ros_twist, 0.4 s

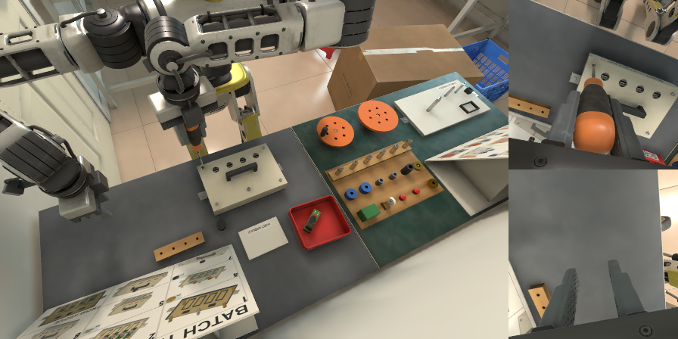R 291 -391 912, 0 0 -100, -100 8 0, 32. L 268 -154 1005, 1 0 -100, -4 100 0, 29. Base. Camera 607 -212 1451, -40 26 -88, 48 88 5

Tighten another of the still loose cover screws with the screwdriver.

right_twist: {linear: {x: 0.000, y: 0.000, z: 0.000}, angular: {x: 0.00, y: 0.00, z: 0.00}}
right_gripper: {position: 0.032}
left_twist: {linear: {x: -0.002, y: -0.005, z: 0.000}, angular: {x: 0.00, y: 0.00, z: -2.15}}
left_gripper: {position: 0.001}
cmd_vel: {linear: {x: 0.000, y: 0.000}, angular: {z: 0.000}}
